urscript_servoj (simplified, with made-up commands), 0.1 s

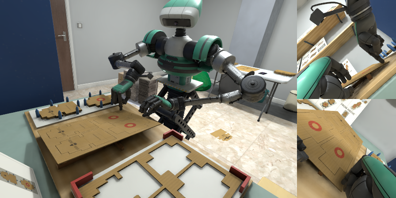R joints 71 22 -78 105 24 -80 75, 525 55 910, 17 9 -98, 98 10 18, 0, tips 21 44 80, 17 48 125, 6 44 75, -10 40 67, -22 39 60. L joints 48 69 -88 128 115 64 -68, 484 170 922, 88 -7 -46, -45 18 -88, 15, tips 15 -32 124, 21 -61 126, 4 -62 125, -12 -62 122, -28 -65 109. Torso joints 246. Base. Camera 944 633 1279, -66 -63 -41, -71 70 8
right: servoj([1.2460, 0.3825, -1.3567, 1.8314, 0.4103, -1.3943, 1.3040])
right: rq_move(255)
right: set_thumb([0.021, 0.044, 0.080])
right: set_index([0.017, 0.048, 0.125])
right: set_middle([0.006, 0.044, 0.075])
right: set_ring([-0.010, 0.040, 0.067])
right: set_little([-0.022, 0.039, 0.060])
left: servoj([0.8360, 1.2016, -1.5364, 2.2291, 1.9998, 1.1228, -1.1867])
left: rq_move(216)
left: set_thumb([0.015, -0.032, 0.124])
left: set_index([0.021, -0.061, 0.126])
left: set_middle([0.004, -0.062, 0.125])
left: set_ring([-0.012, -0.062, 0.122])
left: set_little([-0.028, -0.065, 0.109])
set_torso([0.246])
set_base([0.000, 0.000, 0.0000])

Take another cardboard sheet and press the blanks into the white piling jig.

right: servoj([1.2458, 0.3819, -1.3570, 1.8300, 0.4099, -1.3936, 1.3038])
right: set_thumb([0.021, 0.045, 0.080])
right: set_index([0.016, 0.050, 0.125])
right: set_middle([0.006, 0.043, 0.075])
left: servoj([0.8389, 1.1575, -1.5303, 2.2027, 2.0213, 1.1500, -1.2662])
left: rq_move(215)
left: set_thumb([0.015, -0.031, 0.124])
left: set_middle([0.004, -0.061, 0.125])
set_base([0.000, 0.000, -0.0001])
